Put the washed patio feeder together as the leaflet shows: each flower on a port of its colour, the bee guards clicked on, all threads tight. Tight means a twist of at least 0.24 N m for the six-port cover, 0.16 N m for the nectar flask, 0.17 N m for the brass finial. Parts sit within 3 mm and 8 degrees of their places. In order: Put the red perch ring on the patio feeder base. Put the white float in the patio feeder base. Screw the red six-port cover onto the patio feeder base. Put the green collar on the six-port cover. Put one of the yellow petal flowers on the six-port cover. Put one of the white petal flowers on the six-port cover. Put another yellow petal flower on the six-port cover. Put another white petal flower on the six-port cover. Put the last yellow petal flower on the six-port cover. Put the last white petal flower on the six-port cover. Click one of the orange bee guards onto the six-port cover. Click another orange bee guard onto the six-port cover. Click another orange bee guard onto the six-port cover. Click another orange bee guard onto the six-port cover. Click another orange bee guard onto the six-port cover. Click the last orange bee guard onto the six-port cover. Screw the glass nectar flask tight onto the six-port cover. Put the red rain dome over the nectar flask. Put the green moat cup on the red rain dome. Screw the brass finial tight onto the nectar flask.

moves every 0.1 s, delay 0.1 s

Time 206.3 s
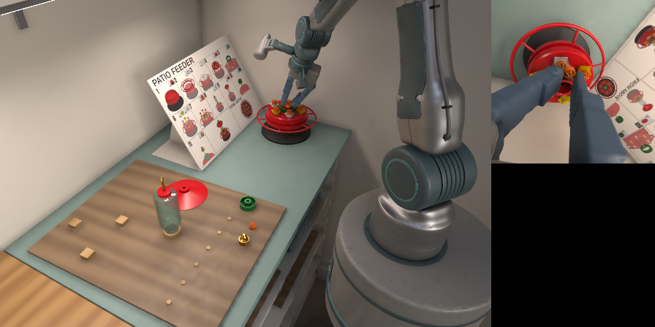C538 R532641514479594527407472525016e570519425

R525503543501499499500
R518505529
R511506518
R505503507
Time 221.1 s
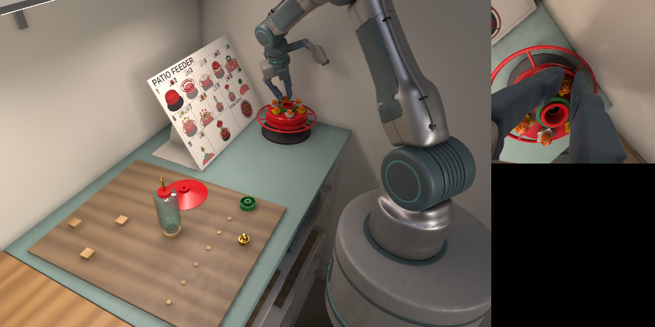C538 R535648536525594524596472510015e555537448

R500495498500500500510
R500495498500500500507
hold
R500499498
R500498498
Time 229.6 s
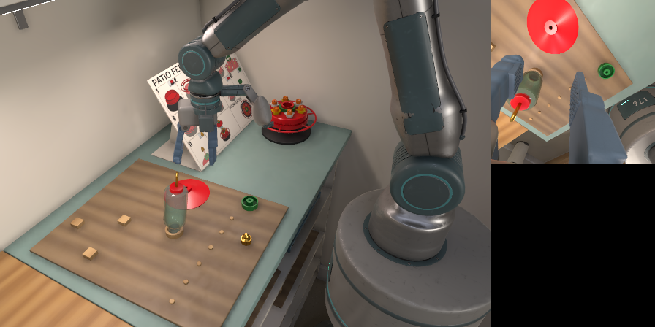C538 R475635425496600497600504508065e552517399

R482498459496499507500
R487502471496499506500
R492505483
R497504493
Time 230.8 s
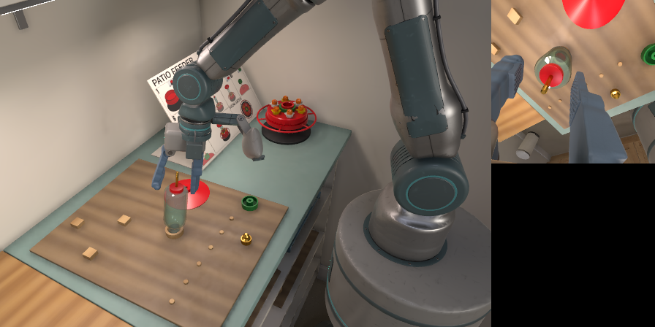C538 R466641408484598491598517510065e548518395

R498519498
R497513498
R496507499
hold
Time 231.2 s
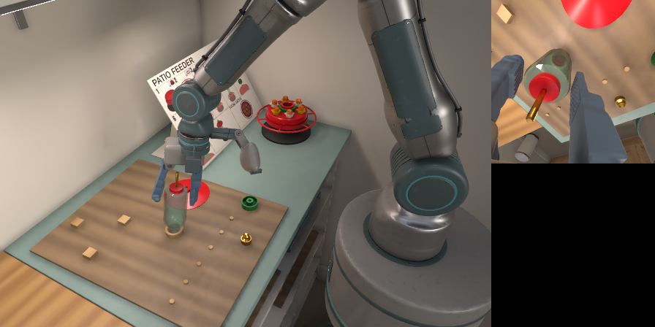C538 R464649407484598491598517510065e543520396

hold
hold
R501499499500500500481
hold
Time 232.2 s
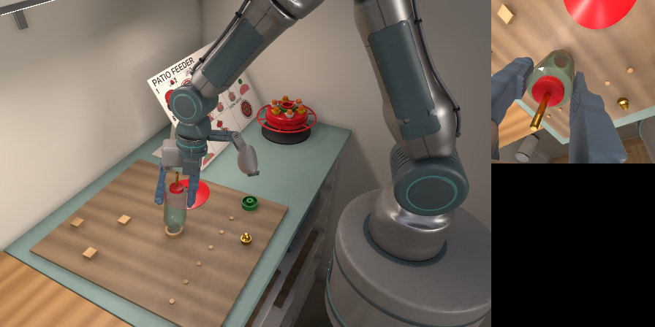C538 R463649407484598491598517510054e542521396

R503485501
R503481501
R503479501
R502480501
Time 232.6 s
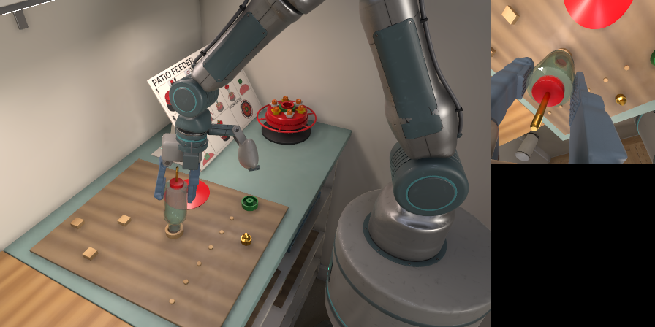C538 R464645407484598491598516510054e545519396

R501485501
hold
hold
hold
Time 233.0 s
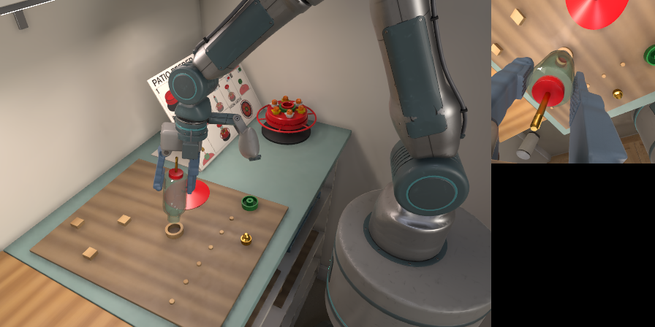C538 R464639407484598491598517510054e548518395

R502498500
hold
R502498500
hold
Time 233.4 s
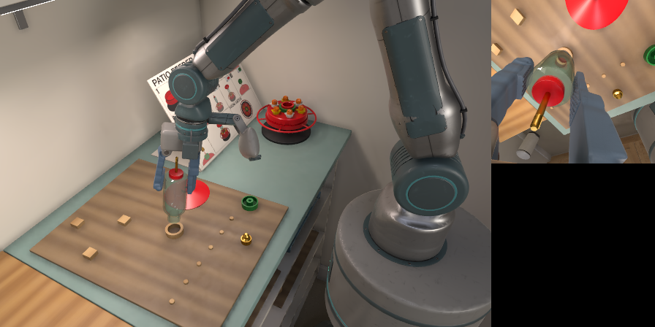C538 R464639407484598491598517510054e548518395

hold
R506494506
R512490515500501500500
R521489528
R527490539501501499500
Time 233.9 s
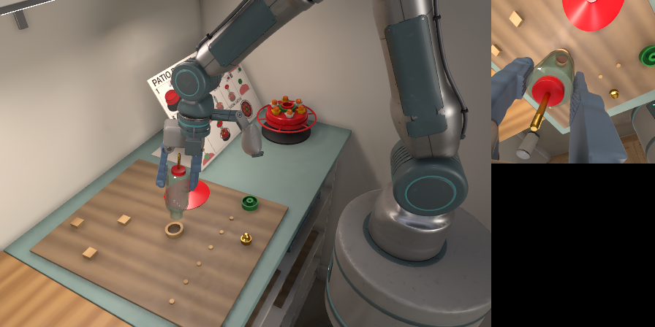C538 R466638410484598491598516509054e550517395

R533490548501502498500
R536489552502502497500
R537489553502502497500
R537489553502502497500
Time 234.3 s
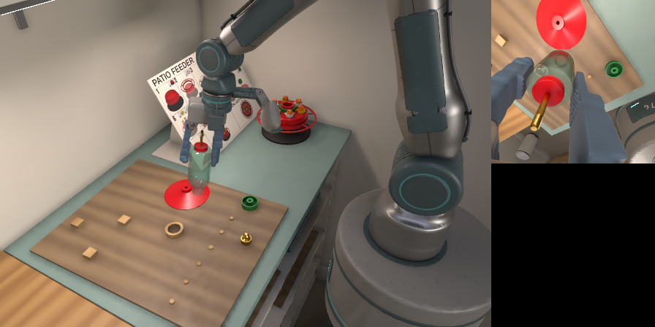C538 R479634429486599492599515507054e558515399

R537489554502502497500
R537489554502502497500
R537489554502502497500
R537489554502501497500
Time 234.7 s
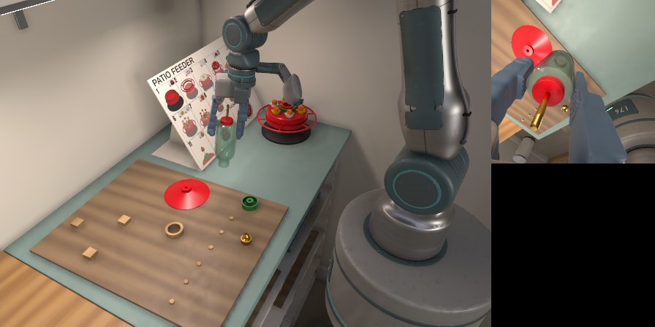C538 R494630451489599494599511505054e563514404

R537489554502501497500
R537489553502502497500
R537489553502502497500
R536488554502502497500
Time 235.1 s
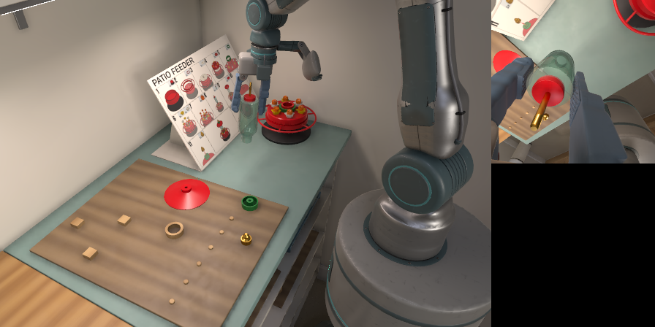C538 R509626474493600495600507503054e565515411

R536489554502502497500
R537489554502502497500
R537489553502501497500
R536489552502501497500
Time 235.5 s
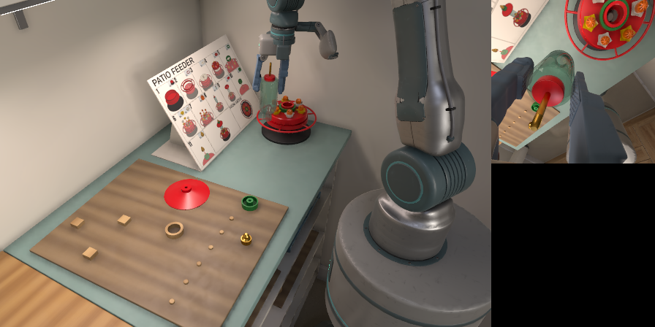C538 R524622497496600497600504500054e567518421

R533491548502502497500
R528494541
R519501527
R510507514501500499500
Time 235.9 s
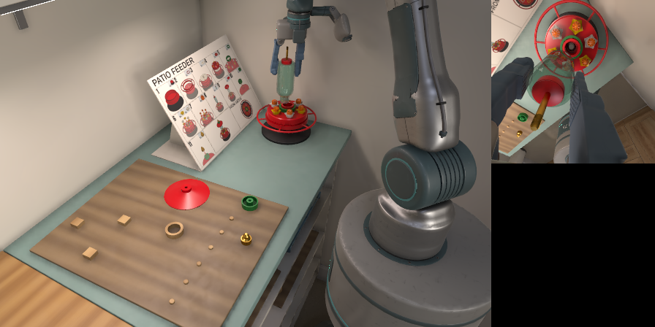C538 R538619517499600498600501498054e568523433

R503506504
hold
hold
hold
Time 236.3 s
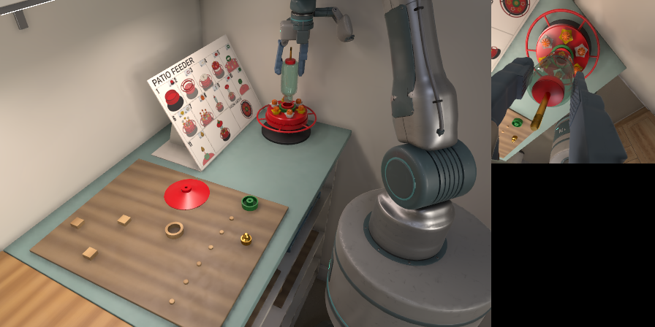C538 R540621521500600499600500499054e569525436

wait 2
R499499498
hold
R499499498
R500498498
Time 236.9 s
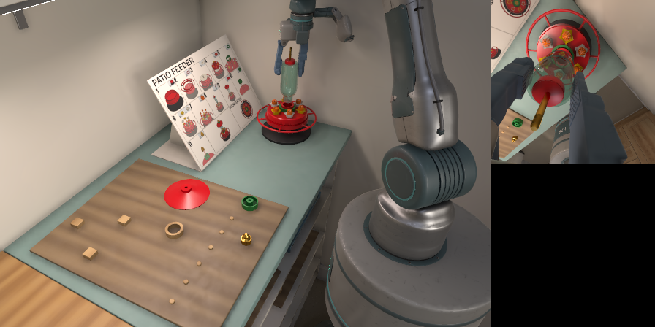C538 R540621521500600499600500498054e568525436

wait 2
R500502499501500500500
R500505499
R501506499501500500500
R501505499
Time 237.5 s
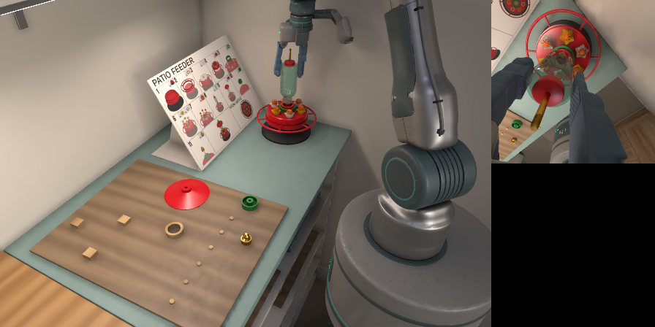C538 R540623521500600500600500498054e568525436

R501504498
R500504498
R500505498
R500507499
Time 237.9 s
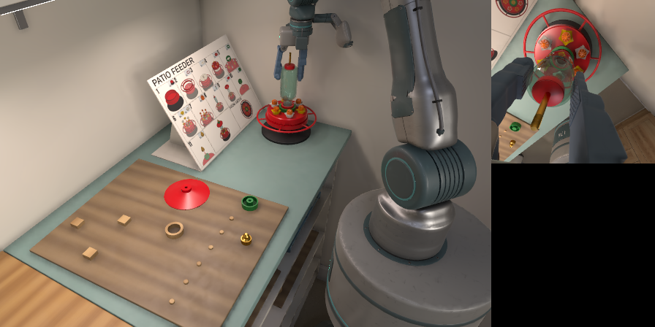C538 R540626521501600500600499498054e568526437

R501504499
hold
hold
hold
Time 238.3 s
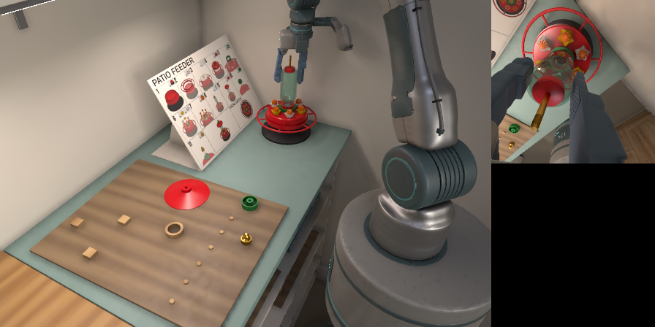C538 R540628521500600500600500499054e568526438

R500499495500516499500
R499498491500532499500
R498498489500544499500
R496498488500550498500
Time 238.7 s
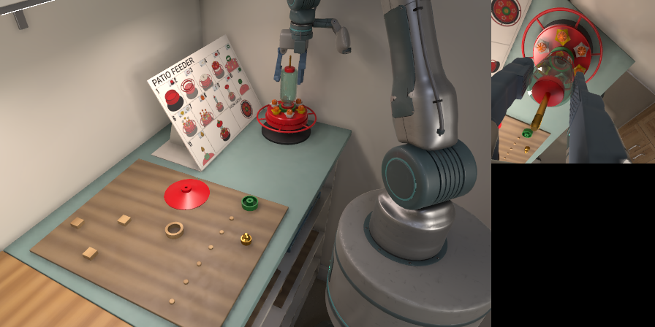C538 R540628520500600500597500476054e568525436

R493498489500553498500
R491498490499554499500
R490499492499553498500
R489499494499553499500
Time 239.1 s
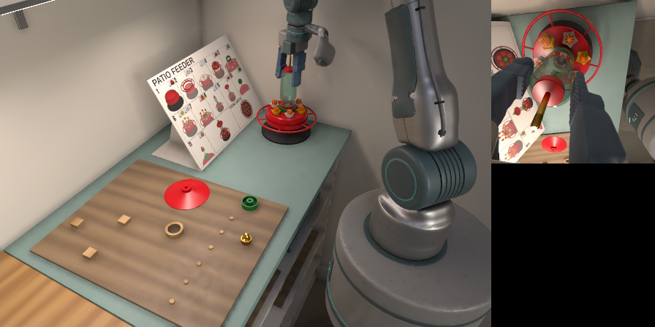C538 R537628516500600500554500416054e567524434

R488498497498554499500
R488498499498554499500
R489499501499553500500
R490499504499553500500
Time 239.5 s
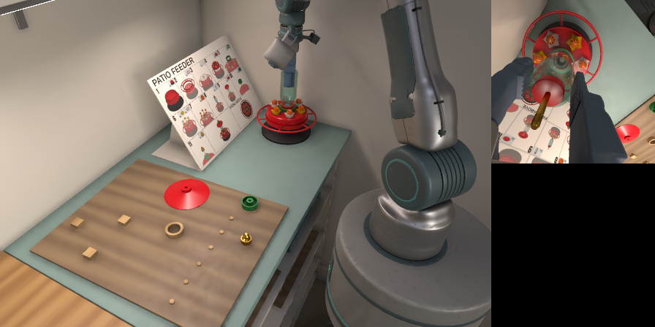C538 R532628515501600500479500402054e565525435

R491499506499553501500
R492499508500554501500
R494499510500554500500
R497499511500554500500
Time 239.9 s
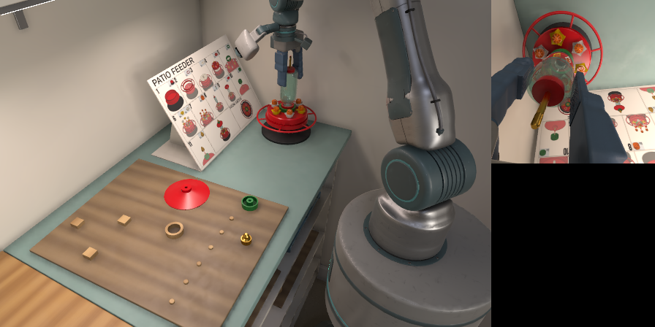C538 R528628518501600498416500445054e563527438

R499499511501553500500
R502499511501552499500
R504499510501547499500
R505499507501539499500
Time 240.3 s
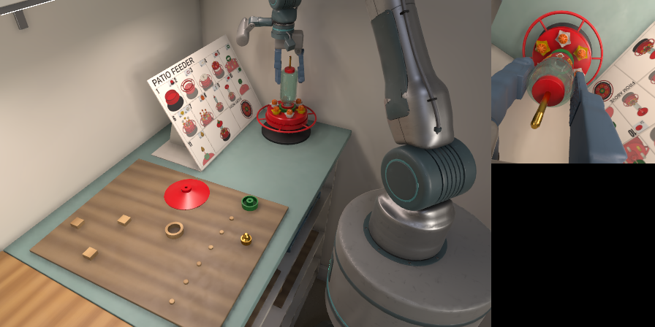C538 R527628523499600497402499520054e562530442

R504499504501522499500
R502499501501508499500
hold
hold
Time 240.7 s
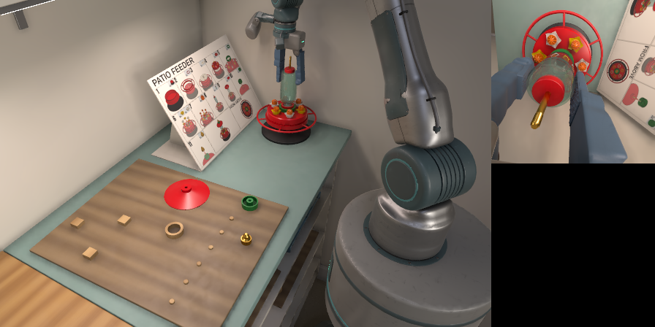C538 R528628525498600498416499555054e563531443

R500499499501500499510
R498499499501497499500
R496500497501484499500
R494500493501469498500
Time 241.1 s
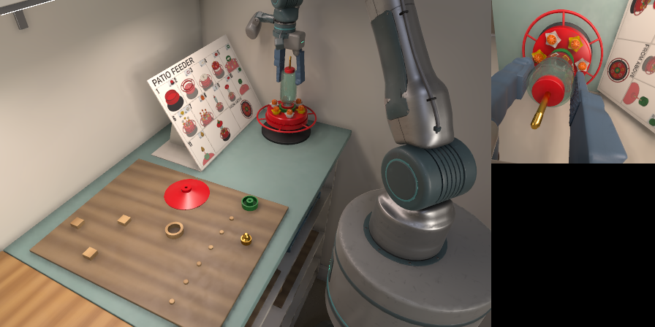C538 R528628525498600499416499554055e562531443

R495499487501456499500
R498498484501449500500
R502498484500447501500
R504498485499446500500
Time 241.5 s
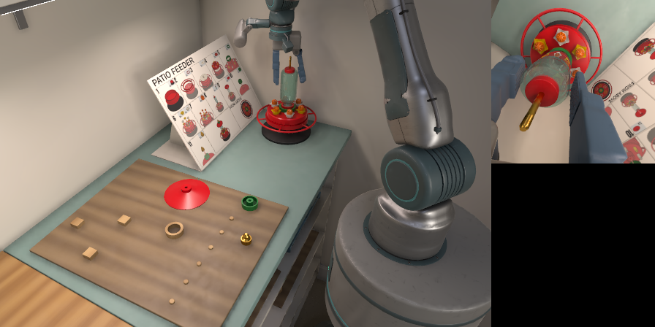C538 R525629521500600500400500500064e562529440

R506499486499446500500
R508499487500446501500
R512498488499446501500
R514498491499446500500
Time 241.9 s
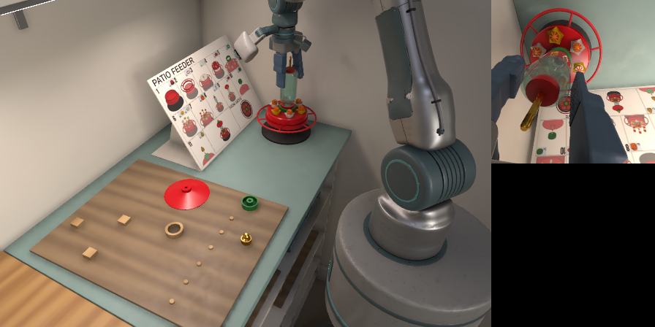C538 R528629516500600500430500429064e563526436

R514499494499447500500
R514499496500447500500
R514498499500446500500
R514498502500446500500
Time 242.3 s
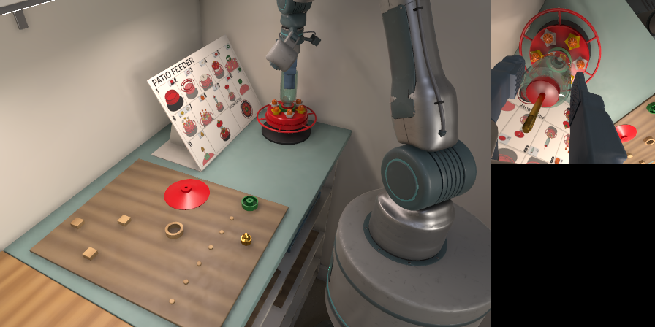C538 R533629514500600500501500400064e566524433

R514499505499446500500
R512499507499446500500
R510499509500447500500
R507498510500448500500
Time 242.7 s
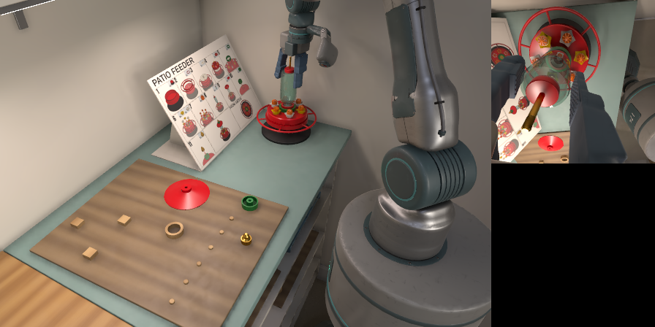C538 R539629516500600499572499430064e568524435

R503498510500453500500
R500499509500461500500
R499499505501477500500
hold
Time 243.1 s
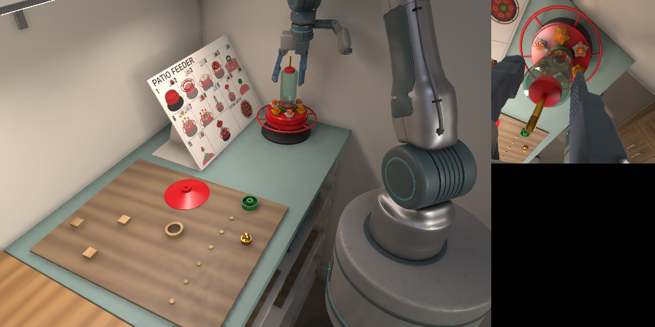C538 R540629521500600499600500491064e568526438

hold
hold
R501499499500500500482
hold
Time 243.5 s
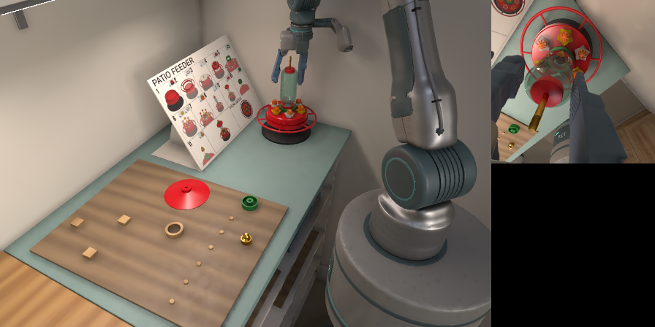C538 R540628521500600500600500498064e568526438

hold
hold
hold
hold
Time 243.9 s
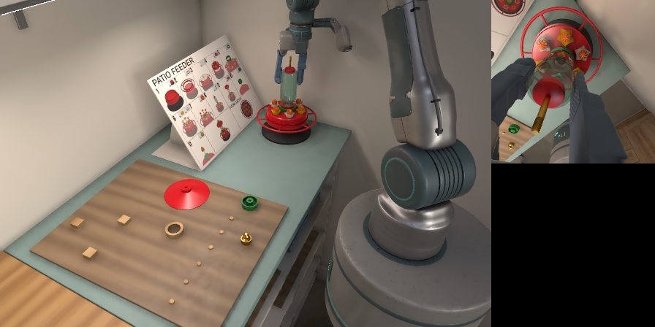C538 R540629521501600499600499498052e568526438

R502499498500503501492
R501499495500515501500
R500498492500530501500
R499498489500543500500
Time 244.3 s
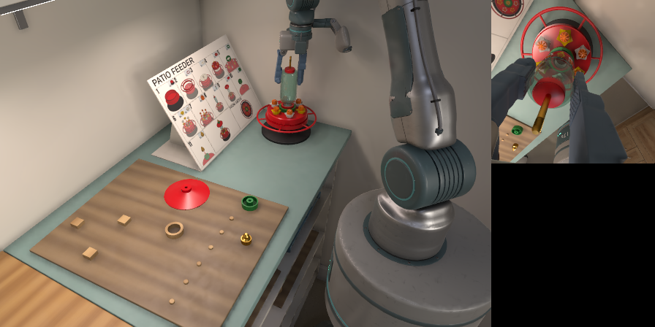C538 R540629521501600499599499490051e568526438

R497499488501551500500
R494499488501554500500
R492499490500555500500
R491499491500555501500
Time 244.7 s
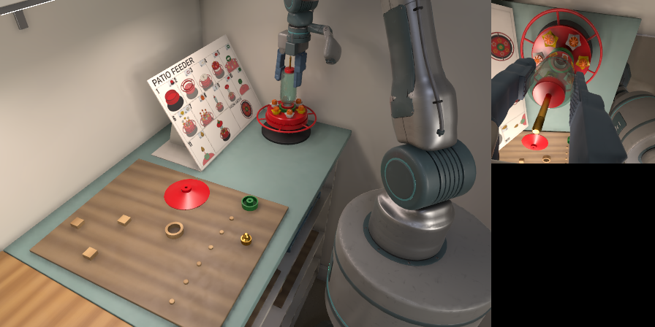C538 R538629517501600500570499429051e567525435

R490499493501554500500
R489499496501554500500
R489499498501555500500
R489499501501555500504
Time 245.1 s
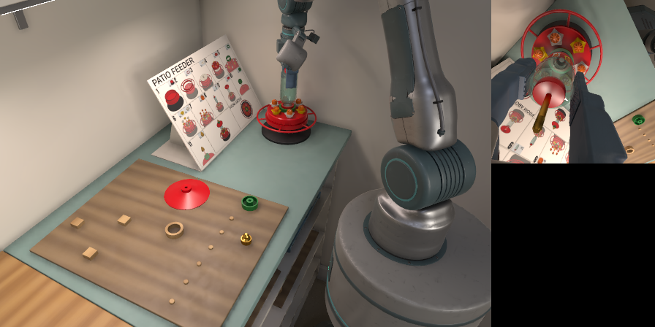C538 R533629515501600499500499400051e566525435

R490499503501554500500
R491499505502554500500
R492499507502555499500
R494499509502555499500
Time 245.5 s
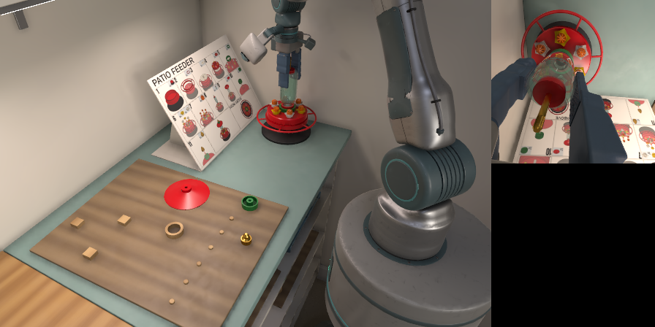C538 R529629517500600498429498430051e564527437

R496499510502555498500
R498499511502554498500
R501499511502553497500
R502499510501548497500
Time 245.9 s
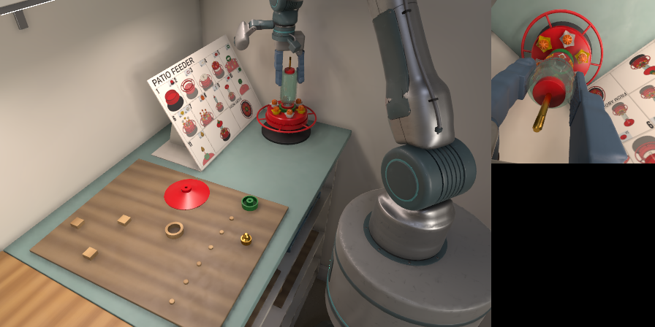C538 R527629521498600498400498501051e563529440

R503499507501539497500
R502499504501523497500
hold
hold
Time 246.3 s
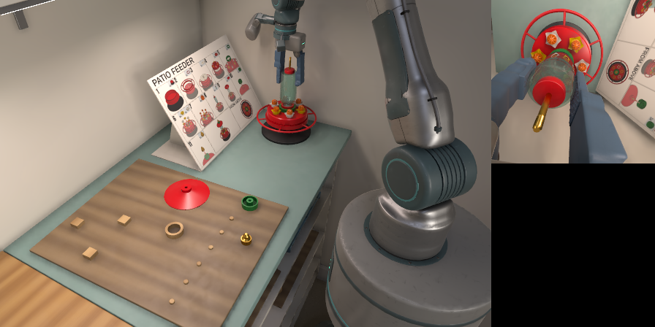C538 R528629525497600499416498554051e563530442

hold
R499499500500500497513
R498499500500497497500
R495499497500483497500
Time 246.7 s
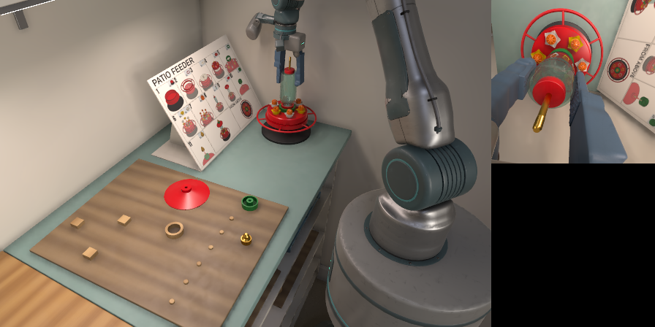C538 R528629525498600500417498555053e563530442

R495499492500468498500
R497498487500455499500
R499498484500447500500
R501498483500444500500
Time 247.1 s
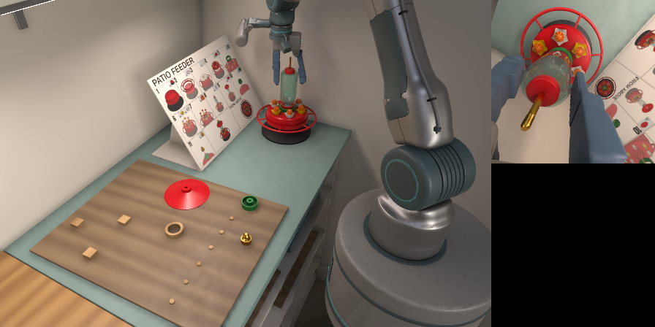C538 R526629522500600500400500507064e561530441

R505498484499444501500
R508498485499444501500
R511499487499444501500
R512499489500444500500
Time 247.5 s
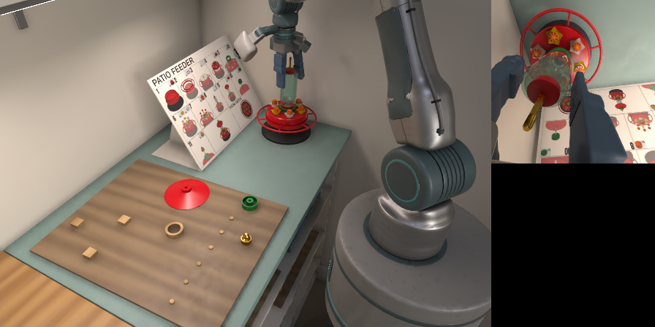C538 R527629517500600500420500440064e563527436

R513498492500445500500
R513499496500451500500
R511499500499460500500
R507499501499476500500
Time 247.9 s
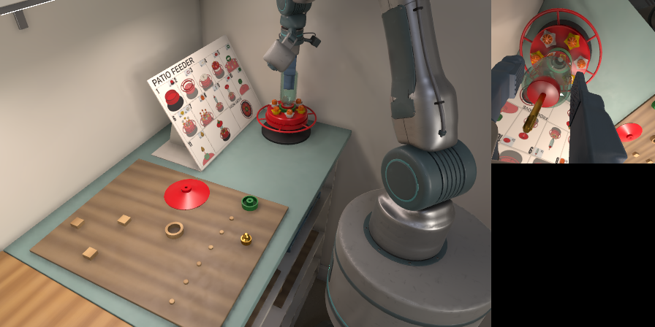C538 R533629514500600500493500400064e566524434

hold
R500498498
hold
hold
